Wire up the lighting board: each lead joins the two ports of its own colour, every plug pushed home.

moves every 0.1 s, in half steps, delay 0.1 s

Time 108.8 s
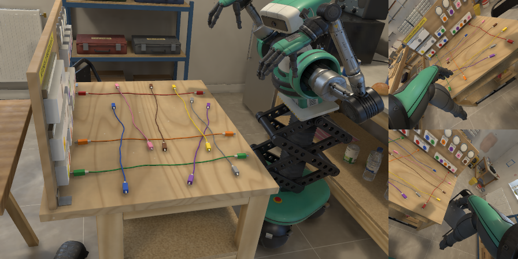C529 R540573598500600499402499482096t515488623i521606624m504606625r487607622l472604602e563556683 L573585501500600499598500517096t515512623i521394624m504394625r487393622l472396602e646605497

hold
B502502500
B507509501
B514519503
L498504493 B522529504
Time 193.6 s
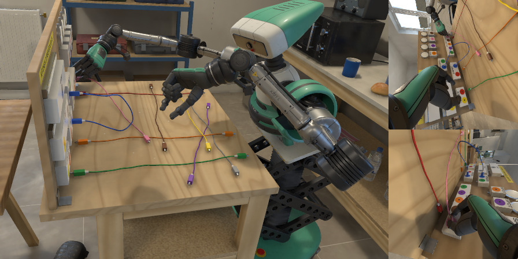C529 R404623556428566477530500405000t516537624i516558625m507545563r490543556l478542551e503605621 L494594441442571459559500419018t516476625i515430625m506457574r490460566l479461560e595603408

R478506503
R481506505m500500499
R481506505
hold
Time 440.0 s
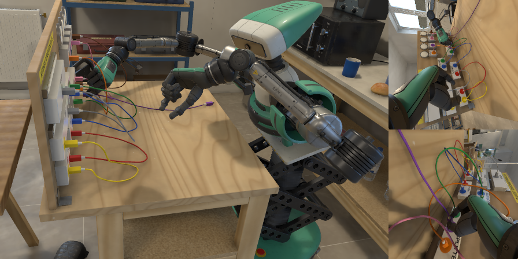C529 R421623521428567481526500403003t516533624i516557626m506545563r490543556l478542551e501601615 L494594441443571459559500419018t515476624i515430625m506456574r490460566l478461560e599597409

R479502494
R484500495
R486498495
R487498497
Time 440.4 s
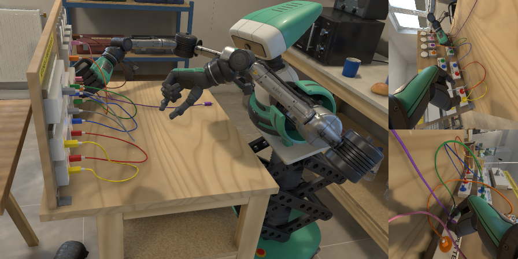C529 R417623520428567481526500404003t516533624i516557626m506545563r490543556l478542551e500602612 L493594441443571459559500419018t515476624i515430625m506456574r490460566l478461560e599597409

R487500500
R487502500
R490502500t501510497i502491497
R492502501t500512496i502489496
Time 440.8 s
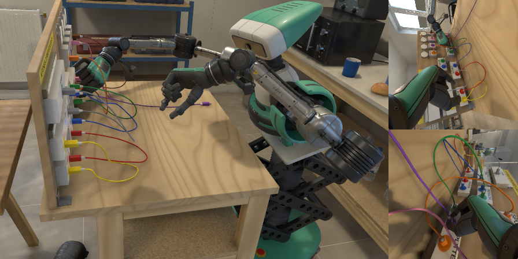C529 R415623520428567480526500404003t516533624i516556626m506545563r490543556l478542551e499602610 L494594441443571459559500419018t515476624i515430625m506456574r490460566l478461560e599597409

Rt500514495i502487495
Rt500515495i502485494
Rt500516494i503483493
Rt500517494
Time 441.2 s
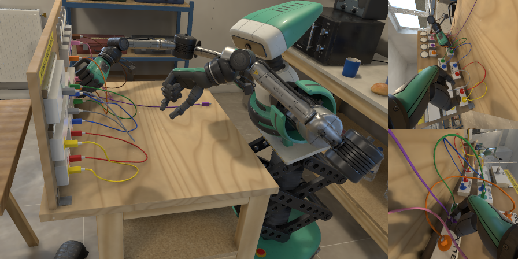C529 R415623520428567480526500404002t517534624i516556625m506545563r490543556l478542551e499602609 L494594441443571459559500419018t515476624i515430625m506456574r490460566l478461560e599597409

R492500501t501527489i505473487m500500501
R488502503t502533484i505467481
R483502502t503534484i506466481
R479504504
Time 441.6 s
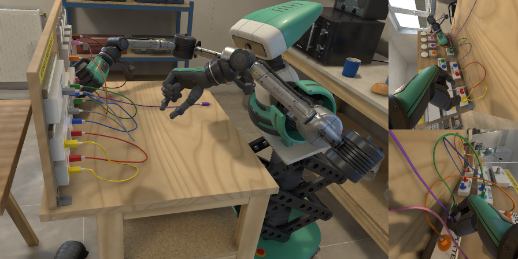C529 R414623520428567480527500404001t517535624i517556625m506545563r490543556l478542551e499602609 L494594441443571459559500419018t515476624i515430625m506456574r490460566l478461560e599597409

R476504504m500500499
R476506504
R479506507
R479506507500502503500
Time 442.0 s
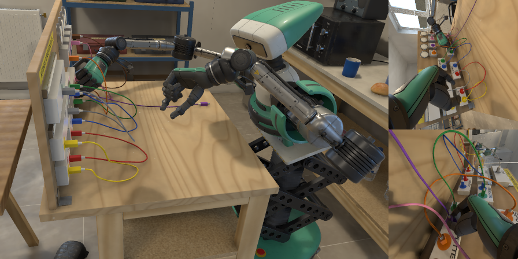C529 R413623519429567480527500404000t517536624i516557626m506545563r490543556l478542551e498603607 L494594441443571459559500419018t515476624i515430625m506456574r490460566l478461560e599597409

hold
hold
R492502504t501523490i505474488e502490504
R500498503t500507498i501492497
R500498500t500499500i500501500
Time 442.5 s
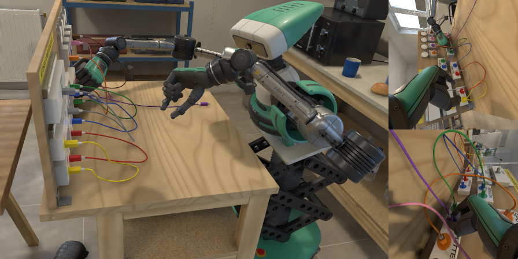C529 R413623519428567480527500404000t517536623i516557626m506545563r490543556l478542551e498602608 L494594441443571459559500419018t515476624i515430625m506456574r490460566l478461560e599597409

R502498501t500499500i500501500
R510494503t500498500i500501500
R525488504t500498500i500501500
R546478505t500494500i500506499m500500502r500499502l500499501
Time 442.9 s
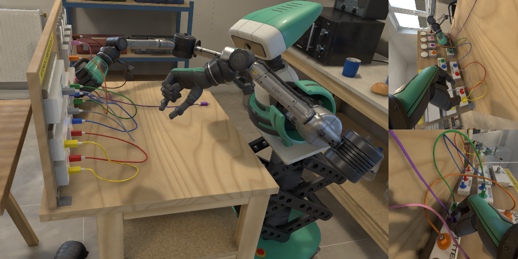C529 R414623520428566481526500404004t517534624i516560626m506545563r490543556l478542551e499601609 L493594441443571459559500419018t515476624i515430625m506456574r490460566l478461560e599597409

R565472507t499488500i499511499m500499505r500498504l500499504
R574470509500506500500t498490500i499510499m500497506r500497505l500499503
R575474510501514498500t498495500i499505500m500499507r500499506l501499505e529464548
R574484509501528498500l500500503
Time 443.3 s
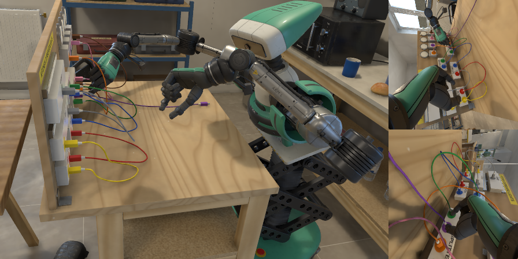C529 R427618521427566483524501403019t516523624i515570625m506543568r490541560l478540554e504596620 L494594441443571459559500419018t515476624i515430625m506456574r490460566l478461560e599597409

R571492509501542498500m500501504r500500504l500500503
R567502509500552497500l500500502
R563502511498558499500m500500502r500500502
R561504509498562499500m500500502
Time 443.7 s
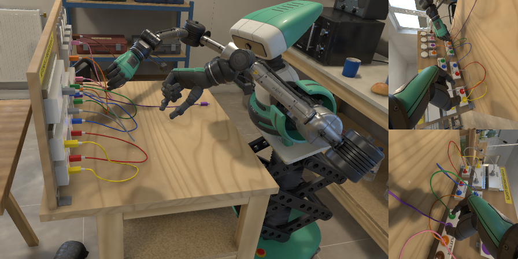C529 R439616524425567501500501400019t515523624i515570625m506543572r490540564l478540557e507590624 L494594441443571459559500419018t515476624i515430625m506456574r490460566l478461560e599597409

R561502509500562500500r500500501l500500501
R559502508500562500500e490464451
R558502510500562500500e490460441
R559502512500562500500t500500501l501499501e490462431
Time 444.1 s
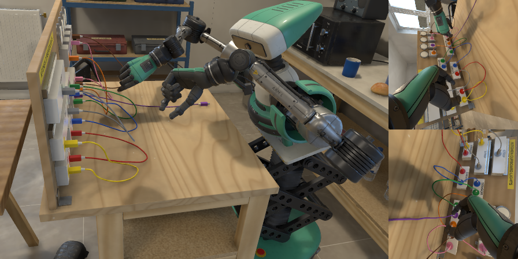C529 R451617527432567531459500409018t515523624i515570625m506543574r490540566l478540559e507585618 L494594441443571459559500419018t515476624i515430625m506456574r490460566l478461560e599597409

R559504512501562498500e489468426
R559504512503562500500e490472421
R558504510501562498500e492476418
R559504512501562498500e504464422
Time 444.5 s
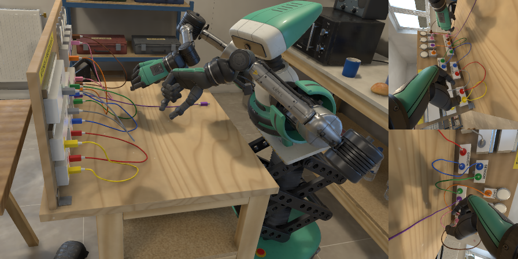C529 R465618531453566558422499437019t515523625i515570625m506543574r490540566l479539560e505577602 L493594441443571459559500419018t515476624i515430625m506456574r490460566l478461560e599597409

R559504512501562498500e516454424
R557502514501562498500e526448427
R557504514501562498500e528454431
R556504516501562498500e535454436
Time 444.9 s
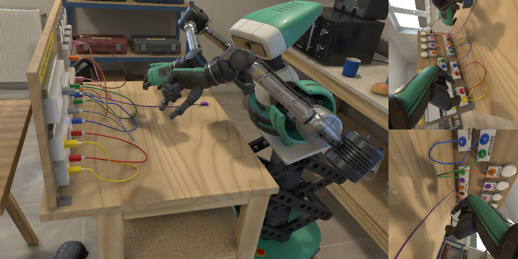C529 R476619534476567571405499469018t515523625i515570625m506543574r490540566l479539560e507570591 L494594441443571459559500419018t515476624i515430625m506456574r490460566l478461560e599597409

R556504516500562497500e545448439
R556504516500562497500e551448444
R556502516498562499500e553454448
R558502517500562500500e550462455
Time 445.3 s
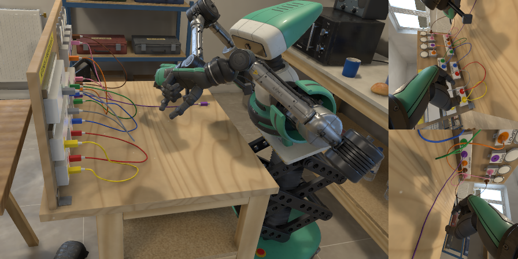C529 R488620538508567574401499511018t515523625i515570625m506543574r490540566l479539560e516560579 L494594441443571459559500419018t515476624i515430625m506456574r490460566l478461560e599597409

R557504518498562499500e547470463
R557502518500560497500e543474470
R558504520500560497500e538478477
R558502520498560499500e534480486
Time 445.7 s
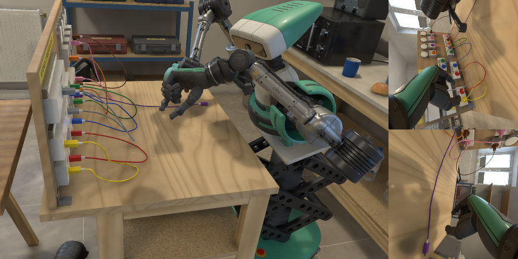C529 R501621541537567564414499551018t515523625i515570625m506543574r490540566l479539560e525553572 L494594441443571459559500419018t515476624i515430625m506456574r490460566l478461560e599597409

R548504517498552499500e521486496
R528504509498530499500
hold
R503502500
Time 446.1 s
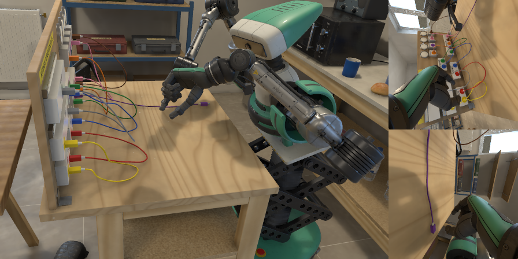C529 R511622544556567548435499576018t515523625i515570625m506543574r490540566l479539560e530550571 L494594441443571459559500419018t515476624i515430625m506456574r490460566l478461560e599597409

hold
hold
R504506501500508500500
R510514503500516500500e485508503
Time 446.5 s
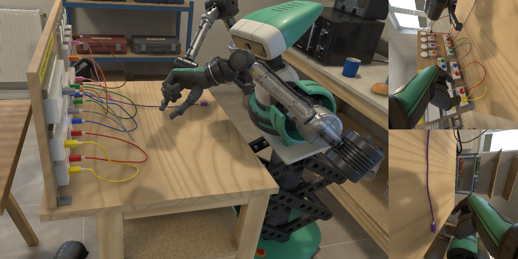C529 R511622544557567548436500577018t515523625i515570625m506543574r490540566l479539560e530550571 L494594441443571459559500419018t515476624i515430625m506456574r490460566l478461560e599597409

R519524507500528500500e476514512
R527528511500540497500e467518523
R533526513500548497500e464520533
R535518514500548500500e463518545
